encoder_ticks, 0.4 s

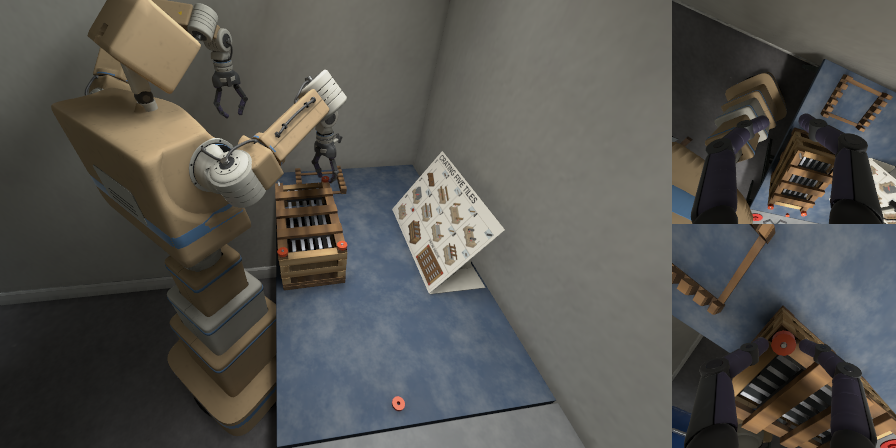R joints 112 4 -128 73 -61 30 -106, 468 -155 178, 0 -1 -100, -7 -100 1, 35, tips 0 -26 146, 0 26 147. L joints 141 20 -121 100 -72 44 -36, 380 209 350, 0 0 -100, 94 -34 0, 34, tips 0 26 146, 0 -25 146. Torso joints 541. Base. Camera -279 -758 821, 59 44 -68, 61 -79 2
3326,2093,592,2882,1356,2393,842,35,0,-26,146,0,26,147,3655,2275,668,3182,1233,2549,1635,34,0,26,146,0,-25,146,541,0,0,2048

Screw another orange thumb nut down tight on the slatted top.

3363,2077,506,2919,1467,2427,274,36,0,-26,146,0,26,147,3655,2276,668,3182,1233,2549,1635,34,0,25,145,0,-25,146,541,0,0,2048
